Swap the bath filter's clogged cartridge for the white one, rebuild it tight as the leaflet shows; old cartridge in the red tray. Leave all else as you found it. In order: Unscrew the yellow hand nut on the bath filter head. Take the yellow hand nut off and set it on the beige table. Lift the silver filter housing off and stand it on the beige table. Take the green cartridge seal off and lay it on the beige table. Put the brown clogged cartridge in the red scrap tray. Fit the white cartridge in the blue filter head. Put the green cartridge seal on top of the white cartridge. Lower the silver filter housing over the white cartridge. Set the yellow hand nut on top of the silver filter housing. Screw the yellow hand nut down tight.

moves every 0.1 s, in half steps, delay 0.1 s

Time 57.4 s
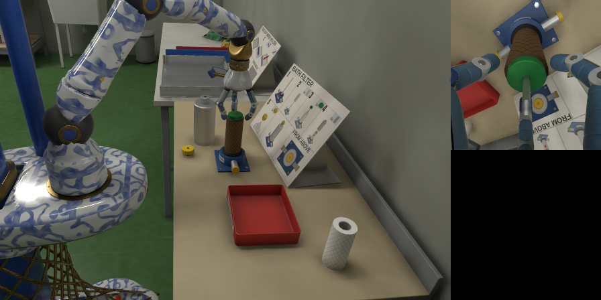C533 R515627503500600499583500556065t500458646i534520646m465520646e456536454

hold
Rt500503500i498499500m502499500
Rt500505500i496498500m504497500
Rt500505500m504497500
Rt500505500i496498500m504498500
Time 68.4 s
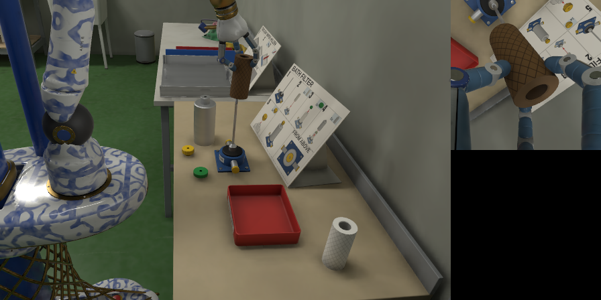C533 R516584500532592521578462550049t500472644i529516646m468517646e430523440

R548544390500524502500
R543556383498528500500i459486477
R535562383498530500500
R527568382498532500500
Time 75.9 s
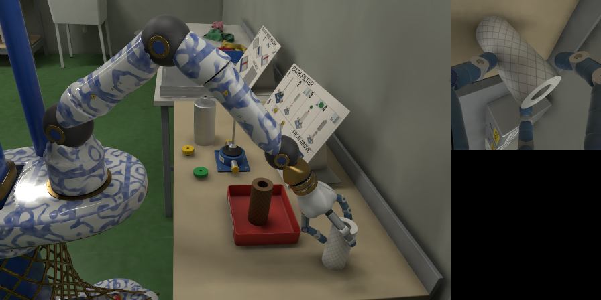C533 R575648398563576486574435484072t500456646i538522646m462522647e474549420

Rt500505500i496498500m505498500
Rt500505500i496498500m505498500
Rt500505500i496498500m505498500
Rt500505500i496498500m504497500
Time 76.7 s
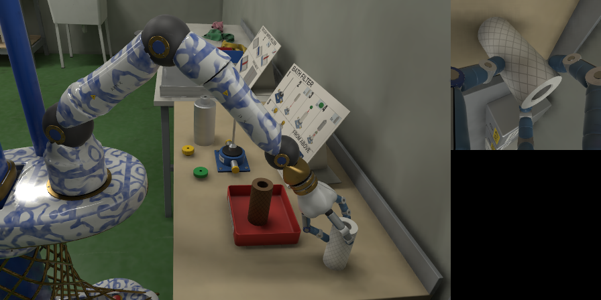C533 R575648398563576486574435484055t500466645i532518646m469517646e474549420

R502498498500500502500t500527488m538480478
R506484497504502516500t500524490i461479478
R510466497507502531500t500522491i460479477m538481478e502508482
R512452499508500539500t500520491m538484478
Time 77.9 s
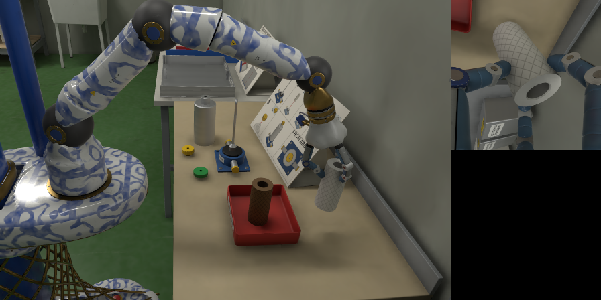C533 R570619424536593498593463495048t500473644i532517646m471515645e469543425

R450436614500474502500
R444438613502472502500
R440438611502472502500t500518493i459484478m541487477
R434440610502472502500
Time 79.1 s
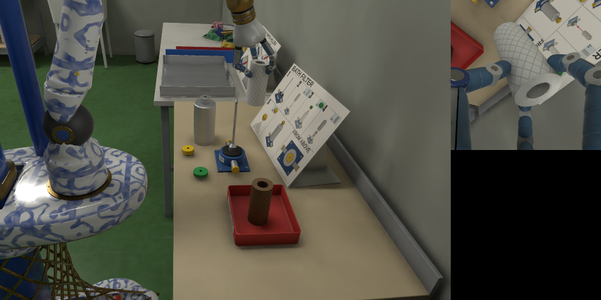C533 R524584493533593518580462547048t500473644i533517646m471515645e436524440

R445498550502490500500
R471504527
Rt500514494i457486477
hold
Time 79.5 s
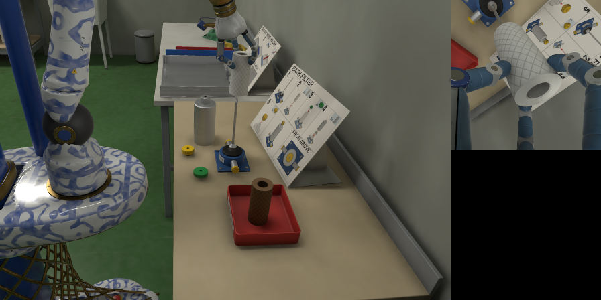C533 R514583503532592521577462551048t500473644i533517646m471516645e430523441

Rt500513495m542489477
R500502498500498500500
R495514494502498498500i457486477m542490477
R493532491504500496500t500512495
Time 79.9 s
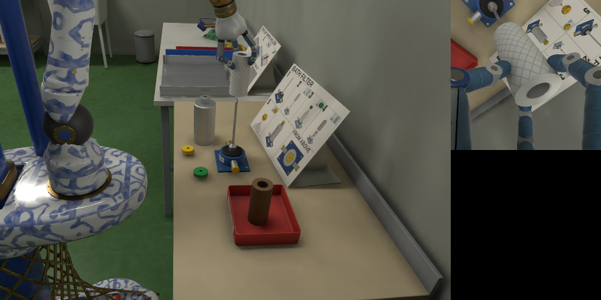C533 R515584503532592521576462552048t500473644i532517646m471516645e430523441

R493556493i457487477
R498576496t500512496
R500594500t500511496
R500604500m542491478
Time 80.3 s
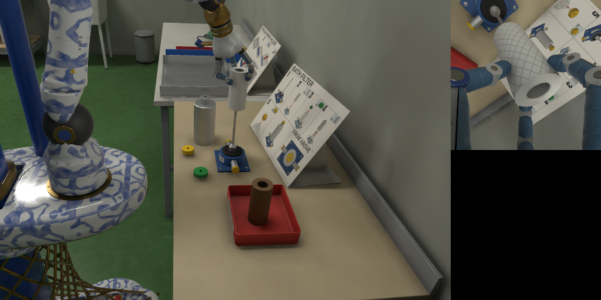C533 R514598502534591523576460551049t500473644i532517646m471516645e428523440

R498610498m542491477
R498608500i456487476
R498594500t500510496i456488476
R500576500
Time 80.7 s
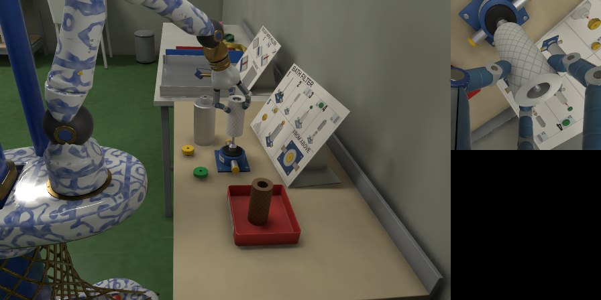C533 R514621501533592523576460551049t500473644i533517646m471516645e436525442

R498554500
R498538500
R500532498t501509497
R500528498i456488476
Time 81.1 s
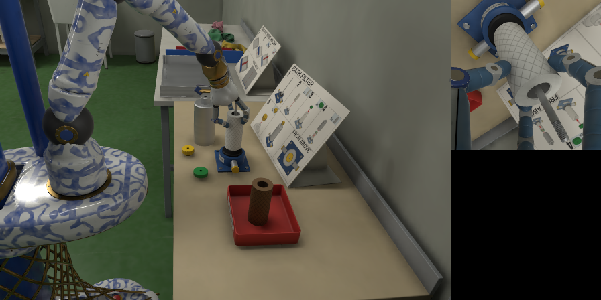C533 R514633501533591523576460551049t500473644i532518646m471516645e442527445

R500516500i455489476
hold
R500504500t501509497
hold
Rt500506498i463487482m534489484
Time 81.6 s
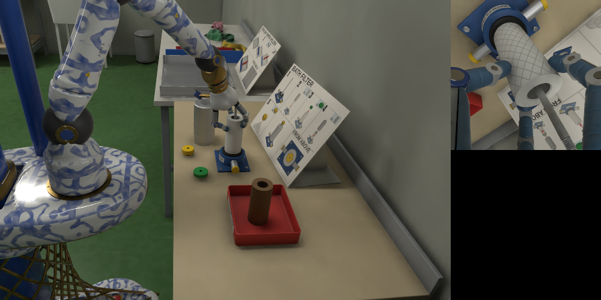C533 R513635501534591523576459551049t500473644i532518646m471516645e444528446

Rt500502499i487496497m512497497
Rt500499500i500500501m500500501
Rt500499500i500501500m499501500
Rt500498500i501501500m499501500
Rt500497500m499501499
Rt500492501i504502500m496503500
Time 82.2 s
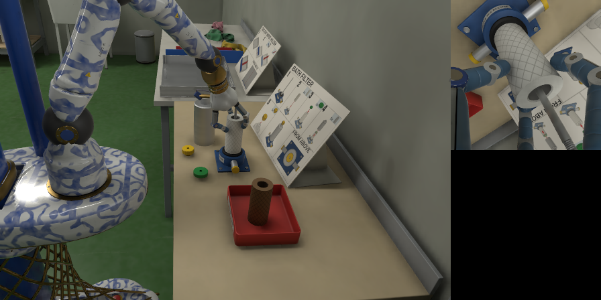C533 R514636501534591523576459551054t500471644i535520646m468517646e444528446

Rt500488501i507504500m493505500
Rt500489502i506504500m494504501
Ri502501500
Rt500497501i498499500
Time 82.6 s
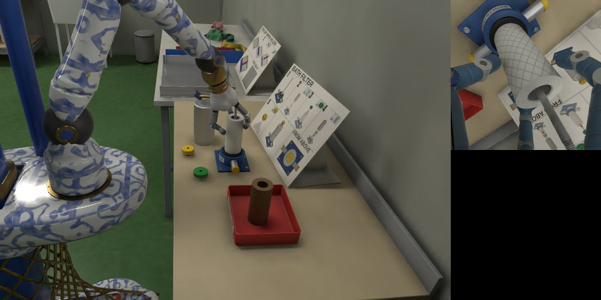C533 R514636501534591523576460551072t500459646i541523646m462522646e444528446

Rt500498500
R500494498
R491468495
R485436490
R480418484
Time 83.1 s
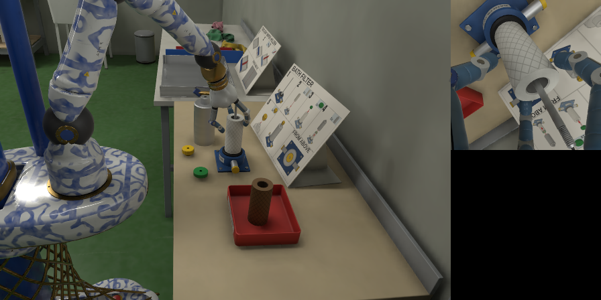C533 R512631501534591523576459551072t500456646i539522646m462522647e442527445

R478422482
R469462475497500506500
R460510466494502515500
R455562457487504524500
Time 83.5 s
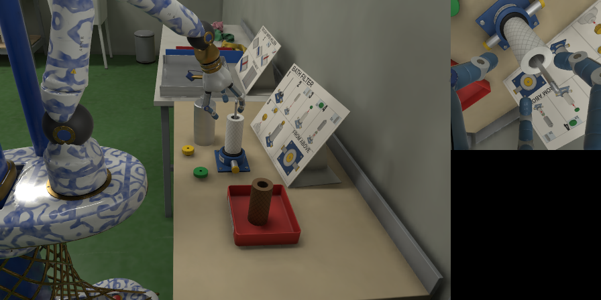C533 R506620496531593521577462551072t500456646i538522646m462522647e430523441

R450600451479504530500
R450618451478504535500
R453616455479504532500e584530515
R462598462483504524500e574530512
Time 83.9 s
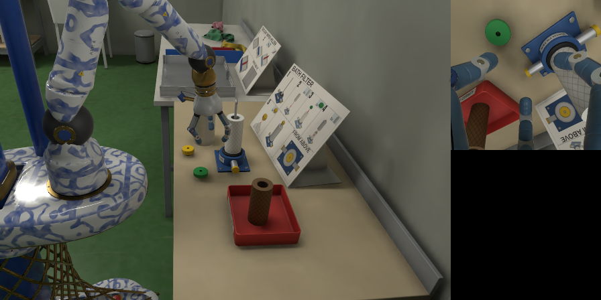C533 R495641485510599507584488552072t500456646i538522646m462522647e438525442

R473572471488504515500e554524512
R484536486495502509500
R496510496
R500500500
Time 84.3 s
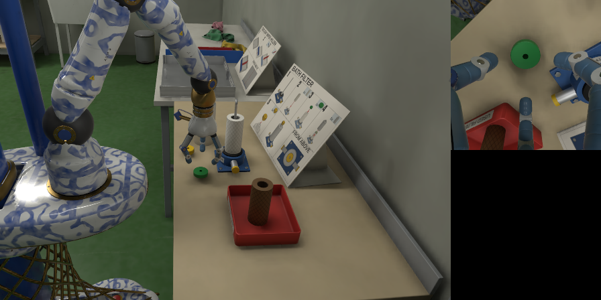C533 R490654480500600500586500551072t500456646i538522646m462522647e450530444

hold
R500504500
R498528500
R498554500500498500500
R498564500
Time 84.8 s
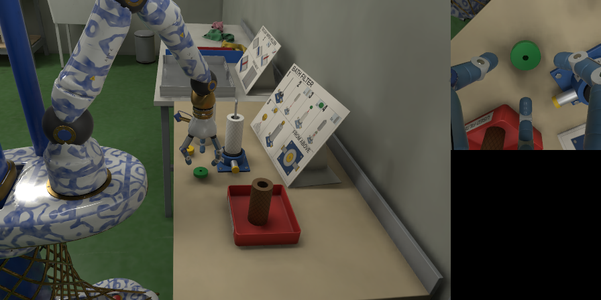C533 R490657480500600500586500551072t500456646i538522646m462522647e452531445

R496558500500498498500
R496534500
hold
hold
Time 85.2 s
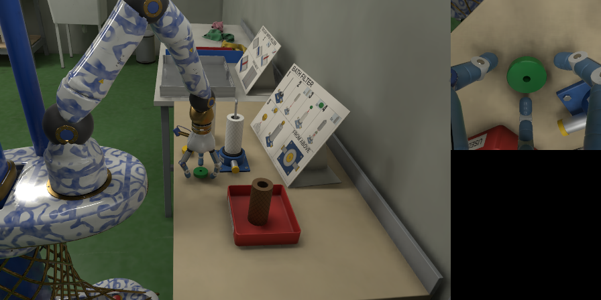C533 R489668480500600500585500553072t500456646i538522646m462522647e459537450

hold
Rt500502500i498499500m503499500
Rt500505500i496498500m504498500
Ri496498500m504498500
Rt500505500i496498500m504497500
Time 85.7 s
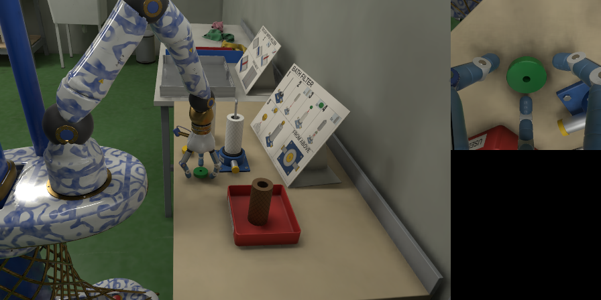C533 R489668480500600500585500552067t500459646i536521646m464521647e459537450

Rt500504500i496498500m504497500
Rt500504500i496498500m504497500
Rt500504500i496498500m505498500
Rt500504500i496498500m505498500
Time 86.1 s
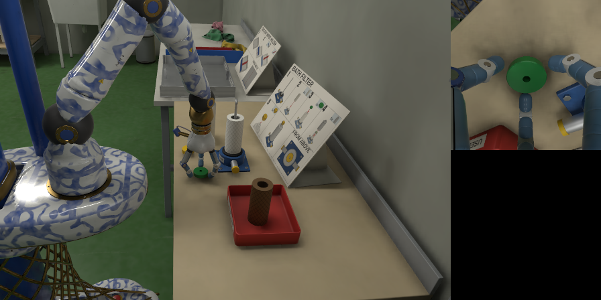C533 R489668480500600500585500552056t500464646i532518646m469518647e459537450

Rt500504500i496498500m505498500
Rt500504500i496498500m504497500
Rt500504500i496498500m504497500
Rt500504500i496498500m505497500
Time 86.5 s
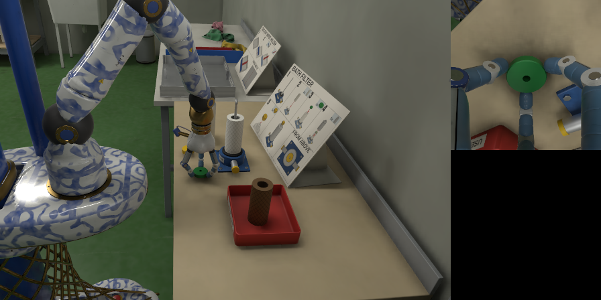C533 R489668480500600500585500552046t500469646i527516647m474515647e459537450

Rt500501500i498498500m503498499
Rt500504499i494496498m507496497
Rt500508497i489494496m511494495
Rt500509497
R500498500m510494496
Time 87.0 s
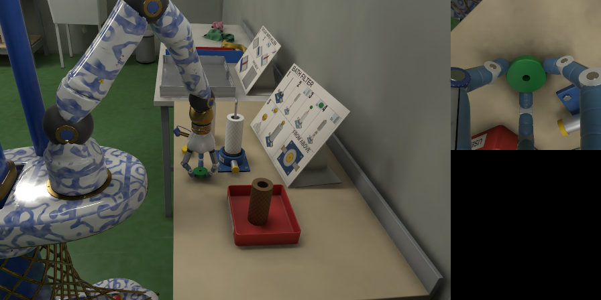C533 R489668480500600500585500552043t500470647i527515647m476514646e459537450

R500486500
R500468500
R502444500
R504424504
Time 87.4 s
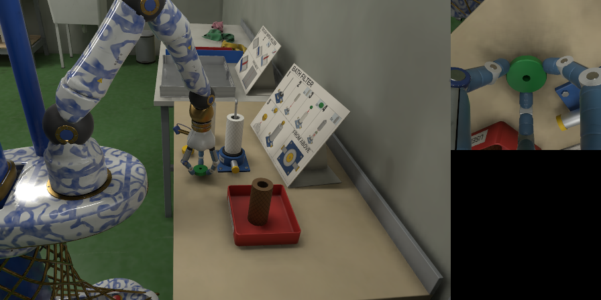C533 R489665480501600500585500552043t500471646i527515646m476514646e457535448

R509406507
R513392511
R520388518
R527390523498498502500
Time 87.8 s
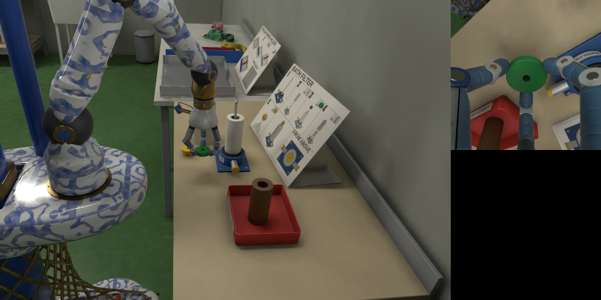C533 R491645481501600500585499552043t500471646i526515646m476514646e445528443

R534394531498496502500
R540396536
R547402541500498500500
R553410546500498500500
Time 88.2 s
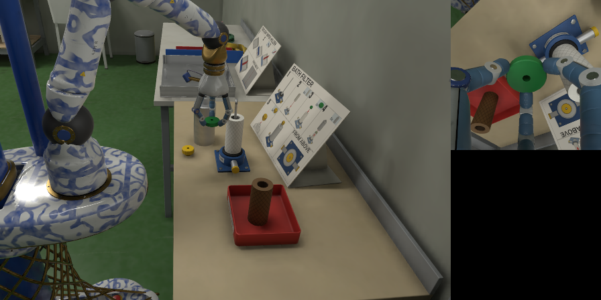C533 R498622488500600500584500554043t500471646i526515646m476514646e440526442

R560424554
R564440555500498500500
R555472546500498500500
R540502534
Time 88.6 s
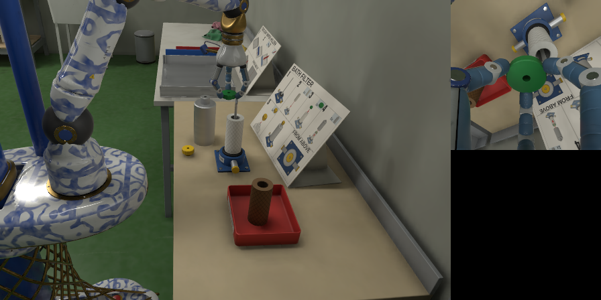C533 R510605498500600500583500555043t500471646i526515646m476514646e449530447

R520510518i489495496m509493497
hold
R500500500
hold
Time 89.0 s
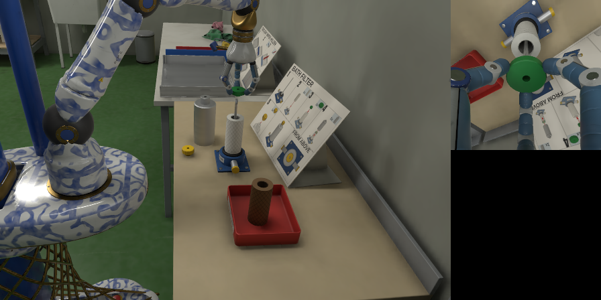C533 R515605503500600499583500556043t500471646i526515646m475514647e455534450

hold
R498508500
R498516500
R498520500
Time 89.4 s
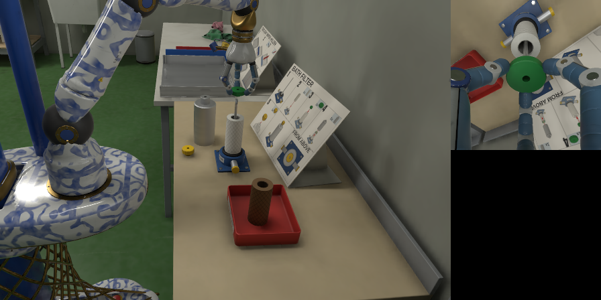C533 R515606503500600500583500556043t500471646i526515646m475514647e455534450

R500522500
R500522500
R500520500
R500512500
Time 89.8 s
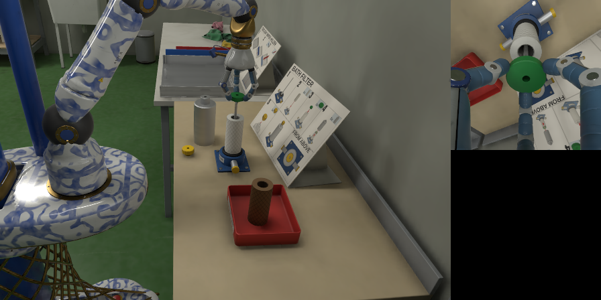C533 R515611503500600500583500555043t500471646i526515646m475514647e455534450

hold
hold
hold
R500524500
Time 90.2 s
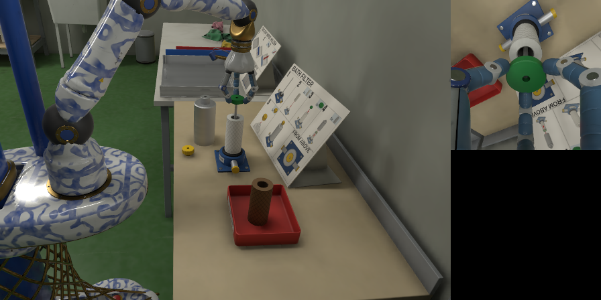C533 R515613503500600500583500555043t500471646i526515646m475514647e456535450

R500548500
R500556500
R498550498i491494497m511494496
R498540498
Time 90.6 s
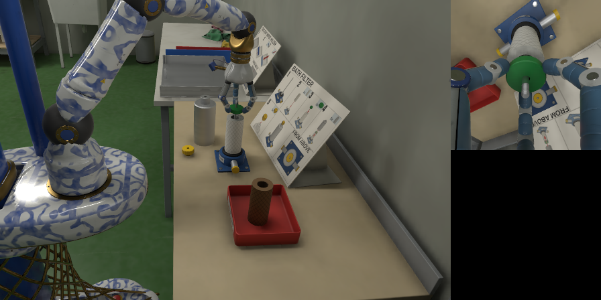C533 R515622503500600499583500555043t500470646i526515646m475514647e458536451

R500528500
R500514500
hold
hold
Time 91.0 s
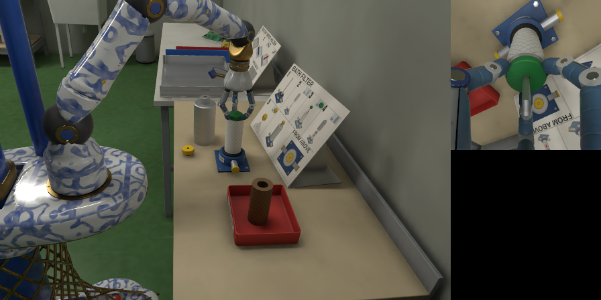C533 R515627503501600500583500555042t500470646i526515646m476514646e459537451

Rt500506498i492496498m507496498
Rt500502499i497499499m502499499
Rt500499500i501500500m499500500
Rt500499500i501501500m499501500
Rt500498500i502501500m499501500
Rt500498500i502501500m498501500
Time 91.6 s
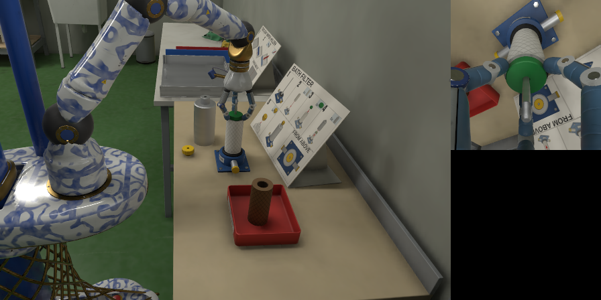C533 R515627503500600500583500555046t500469646i528516646m474515646e459537451

Rt500494500i505503500m494504500
Rt500489500i509505500m487507500
Rt500485500i513508500m485509500
Rt500483500i515509500m485509500
Rt500487500i512507500m488507500
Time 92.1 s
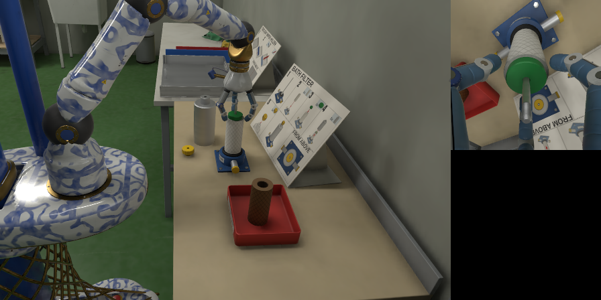C533 R515627503500600500583500555069t500457646i536521647m463521646e459537451

Rm493504500
Rt500497500
hold
hold
hold
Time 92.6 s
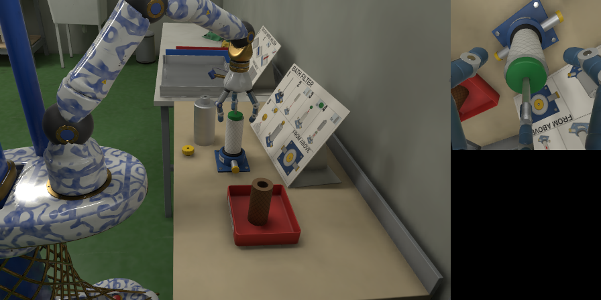C533 R515627503500600500583500555095t500444647i548528647m452528646e459537451

R500496500
R500476500
R500452500
R500438500
R496436504500498500500
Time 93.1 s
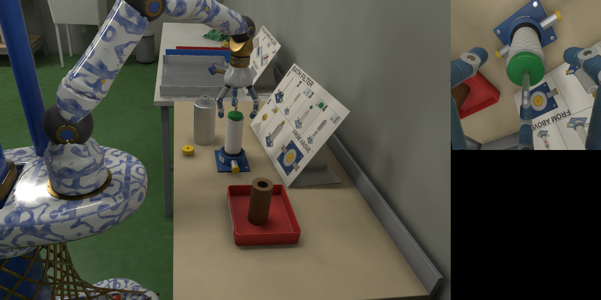C533 R515622503500600500583500556095t500444647i548528647m452528646e458536451

R485450526500494502500
R469470552500486502500
R450498578500478500500
R432520596500472500500
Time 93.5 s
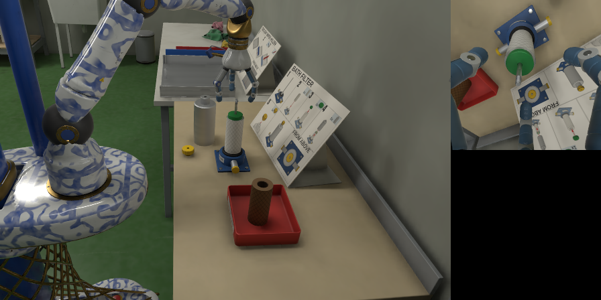C533 R512611509500600500580500560095t500444647i548528647m452528646e455535452

R422536599500470500500e505516542
R423540591500470500500
R437534569500478500500
R451526548502486500500
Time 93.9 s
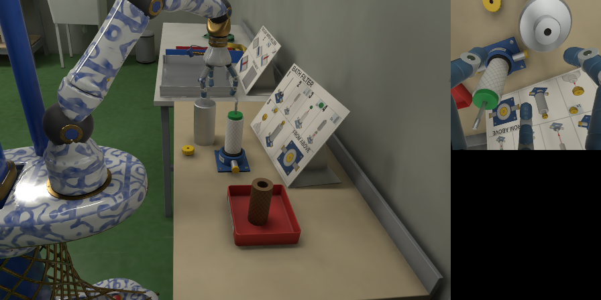C533 R496618529500600499565500576095t500444647i548528647m452528646e455538461

R473514525
hold
hold
hold
